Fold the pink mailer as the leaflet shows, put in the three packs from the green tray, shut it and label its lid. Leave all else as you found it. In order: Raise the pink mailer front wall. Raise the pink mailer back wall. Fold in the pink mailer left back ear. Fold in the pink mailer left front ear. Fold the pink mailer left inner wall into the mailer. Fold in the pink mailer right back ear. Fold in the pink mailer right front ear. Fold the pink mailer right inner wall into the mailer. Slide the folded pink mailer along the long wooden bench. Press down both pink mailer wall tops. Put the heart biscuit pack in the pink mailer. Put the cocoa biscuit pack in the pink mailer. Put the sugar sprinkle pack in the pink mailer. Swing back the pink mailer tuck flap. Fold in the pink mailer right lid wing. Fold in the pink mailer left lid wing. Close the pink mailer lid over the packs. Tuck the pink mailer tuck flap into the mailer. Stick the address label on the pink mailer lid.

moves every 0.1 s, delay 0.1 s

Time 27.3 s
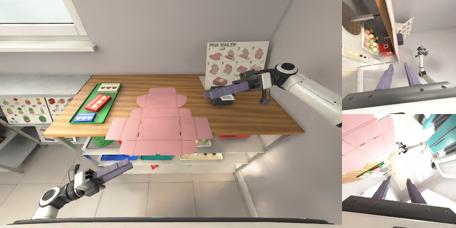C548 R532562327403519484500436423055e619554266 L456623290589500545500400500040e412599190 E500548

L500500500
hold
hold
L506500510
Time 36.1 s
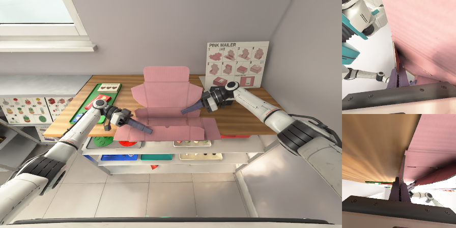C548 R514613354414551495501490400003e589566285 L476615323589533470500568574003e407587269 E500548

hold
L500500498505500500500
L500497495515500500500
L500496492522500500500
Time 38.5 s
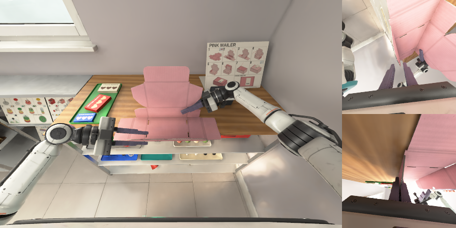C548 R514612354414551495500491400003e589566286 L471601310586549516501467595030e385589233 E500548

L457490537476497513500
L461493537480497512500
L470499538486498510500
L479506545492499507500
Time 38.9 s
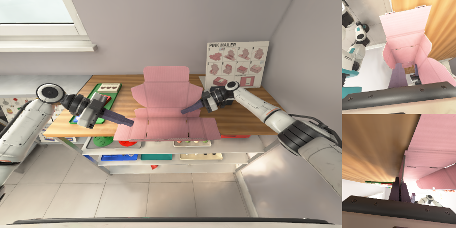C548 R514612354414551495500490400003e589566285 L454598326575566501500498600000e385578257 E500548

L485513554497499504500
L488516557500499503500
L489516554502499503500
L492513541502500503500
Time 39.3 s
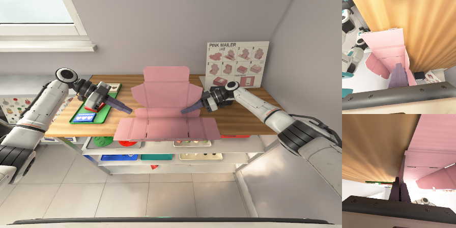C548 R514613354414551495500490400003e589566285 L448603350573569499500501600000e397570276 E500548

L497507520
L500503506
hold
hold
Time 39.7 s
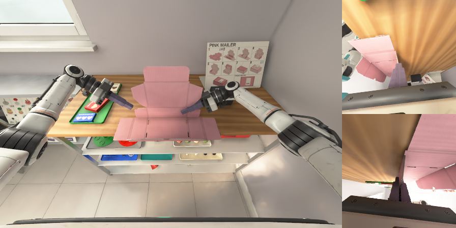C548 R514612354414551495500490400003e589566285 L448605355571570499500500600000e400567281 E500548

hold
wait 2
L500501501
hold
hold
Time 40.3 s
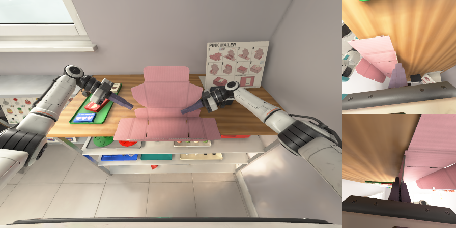C548 R514612354414551495500490400003e589566285 L448605355571570500500500600000e400568280 E500548

hold
L501503505
L504509510
L514519510500500501500
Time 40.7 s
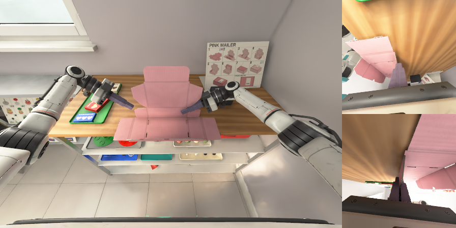C548 R514612354414551495500490400003e589566285 L448607357571570500500500600000e402567282 E500548

L522525506
L517518498
L505506492
L497502489
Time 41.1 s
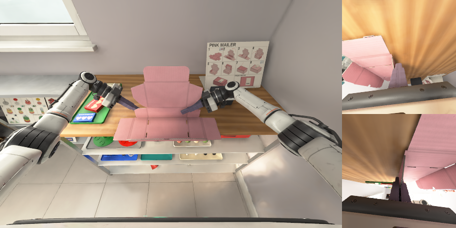C548 R514613354414551495500490400003e589566285 L455614357571571500500500600000e405570282 E500548

L498503486
L505502480
L513500475500499500500
L522499477501491500500
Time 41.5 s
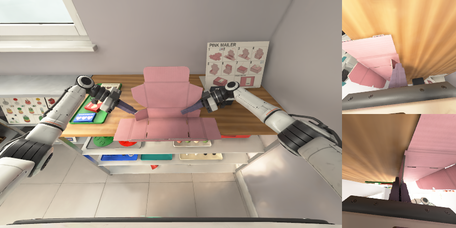C548 R514613354414551494501490400003e589566285 L457615349570571501499499600000e400577274 E500548

L528500481502484499500
L529500484503481499500
L527500488502481499500
L523500495502484499500
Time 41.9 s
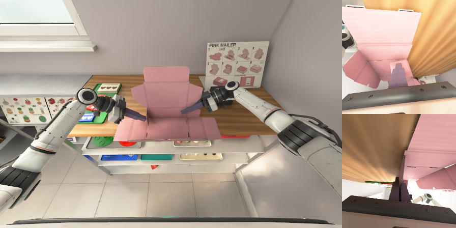C548 R514612354414551494501490400003e589566285 L468615342567571523471496596000e395586259 E500548

L519501504502486499500
L518502516502489499500
L517502523501492500500
L511501517
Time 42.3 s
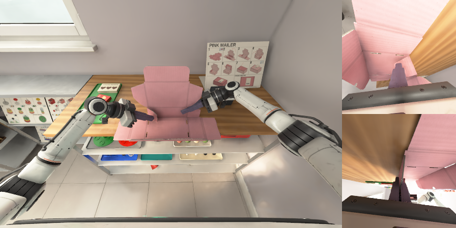C548 R514612354414551495500490400003e589566285 L476615347562570536455493589000e400589259 E500548

L503500504
L494499491501501499500
L490498484500503500500
L488499486499505500500
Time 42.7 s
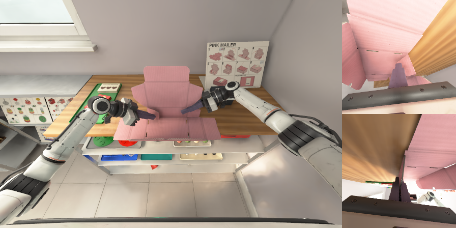C548 R514612354414551495500490400003e589566285 L475615345562569536456493590000e398589258 E500548

L488499491499507500500
L483500495498513500500
L480499498497517500500
L486498500498511499500
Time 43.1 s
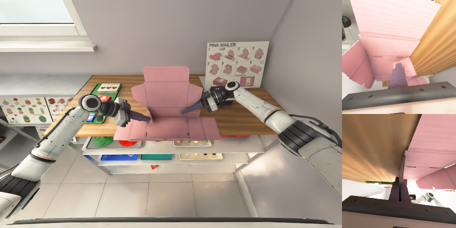C548 R514612354414551495500490400003e589566285 L468615342568570522473496596000e395586260 E500548

hold
L500500499500501500500
hold
hold
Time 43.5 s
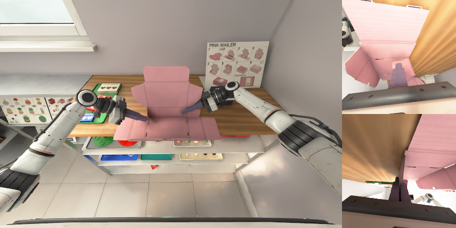C548 R514613354414551495500490400003e589566285 L467614342569570519477497597000e395585261 E500548

L478493489499507501500
L457486476498514501500
L452484468498515500500
L458486461497513500500
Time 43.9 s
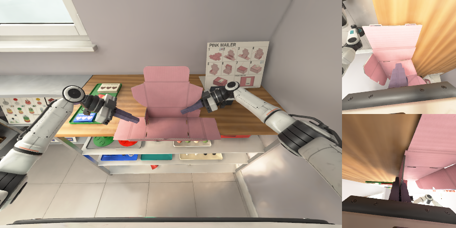C548 R514613354414551495500490400003e589566285 L453610333571570507492498600000e387580258 E500548

L470490452498508500500
L481494447499504500500
L490498453
L496501465
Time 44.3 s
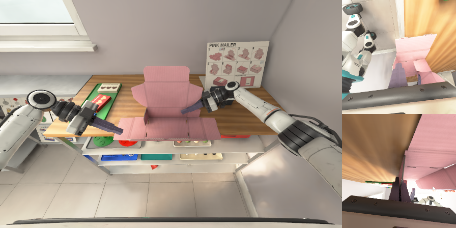C548 R514612354414551495500491400003e589566285 L443607313571571501499499600000e376575242 E500548

L503505477
L510511485
L522523491
L531531497
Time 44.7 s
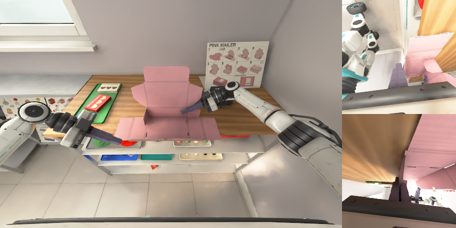C548 R514612354414551495500490400003e589566285 L448612305571571500499500600000e375576235 E500548

L524515513
L511494527
L512487530
L520488527
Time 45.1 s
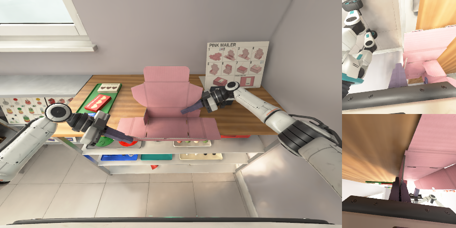C548 R514613354414551495500490400003e589566285 L456614314571571500500500600000e382581245 E500548

L524491523
L523495519
L519498514
L515499511
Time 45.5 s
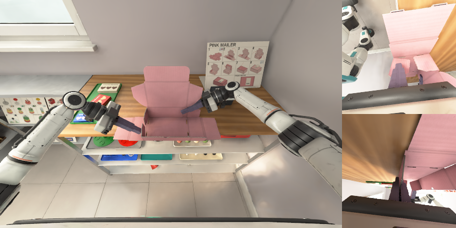C548 R514613354414551495500491400003e589566285 L465611323571571500500500600000e389583256 E500548

L512501506
L510501501
L511503494
L512505490
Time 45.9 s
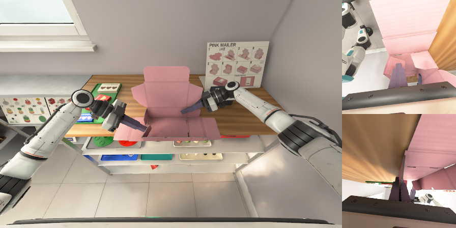C548 R514613354414551495500490400003e589566285 L470612323571571500500500600000e392584258 E500548

L513504489
L513501490
L509500494
L502500499
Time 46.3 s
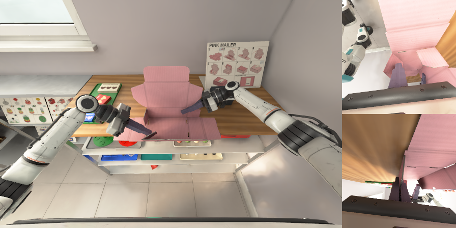C548 R514612354414551495501490400003e589566285 L475613319571571500499500600000e392586256 E500548

L493499505
L484499510
L478498508
L475497501
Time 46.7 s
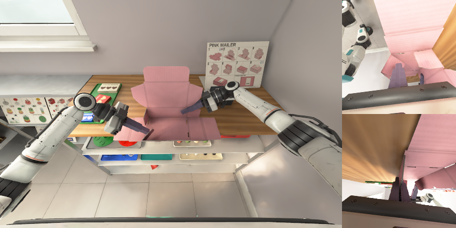C548 R514613354414551495500490400003e589566285 L469612322571570500500500600000e391584256 E500548

L472499492
L469500485501499501500
L464495482507495507500
L460490481513491514540
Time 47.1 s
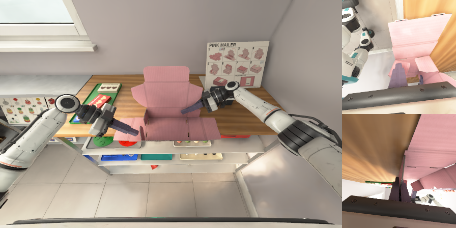C548 R514613354414551495500490400003e589566285 L455611317568574506496495600000e381580246 E500548

L466493483514490514540
L475502485511492512540
L481517484510493510540e480470464
L485530480510493510540e484472462
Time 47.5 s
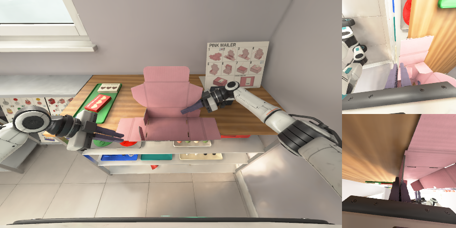C548 R514612354414551495500490400003e589566285 L443612309550582529486474596032e368566227 E500548

L487537477510493510540e493484462
L487541477510493510540e503501460
L488540478509494510540e511513460
L493524486505496506500
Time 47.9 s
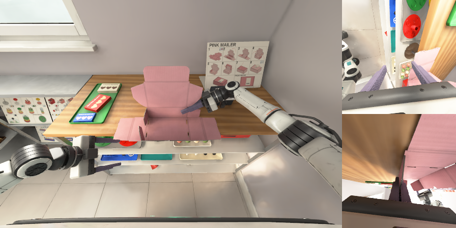C548 R514612354414551495500490400003e589566285 L438629300534582546481457589110e369565210 E500548

hold
L499501500
hold
L500503502
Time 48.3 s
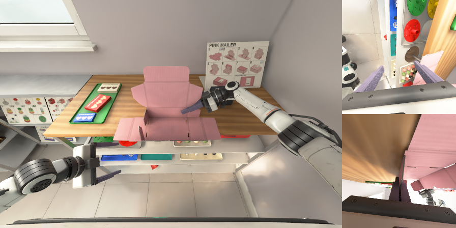C548 R514613354414551495500490400003e589566285 L437631299532582548481456588110e369566208 E500548

L505516508
L510528516
L512532519
L511528517
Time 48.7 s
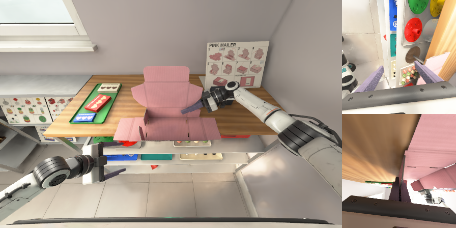C548 R514613354414551495500490400003e589566285 L441641304532582548481456588110e375578212 E500548

L507514512
L501498507
L496483503501499497500
L494473502501498494500
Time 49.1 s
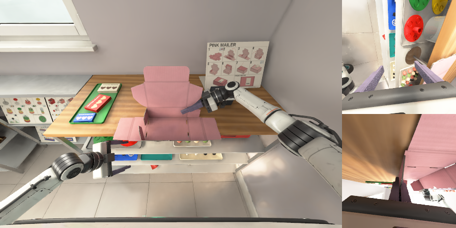C548 R514613354414551495500490400003e589566285 L442642308533581548480456588110e377580214 E500548

L495470501501499492500e482474499
L498470502501500492500e483473501
L502470504501501492500
L504470506502501493500
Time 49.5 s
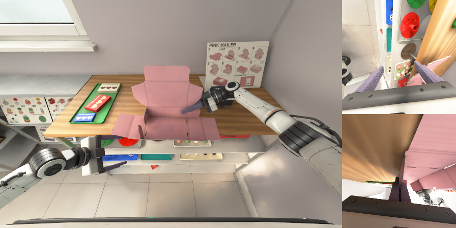C548 R514613354414550497498491400003e590567285 L441629309542576549474458587110e370570214 E500548

L508468507502501495500
L512468506501501496500
L515470506
L517472506499501499500
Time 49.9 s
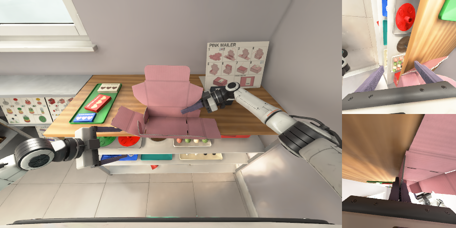C548 R514613354414550497498490400003e590567285 L446615311547573550473459587110e369567218 E500548

L520476505499500501500
R499500499501498499500 L522482505499499503500
L525488506499499503500
L528492508499499502500
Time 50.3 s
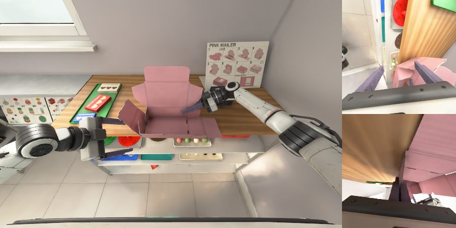C548 R514613355414551497498491400003e590566285 L455606314544575549473459587110e373575230 E500548

L531499510
R498500497 L529503514
R500500500502500500500 L518500517
R500500499505500500500 L508498519
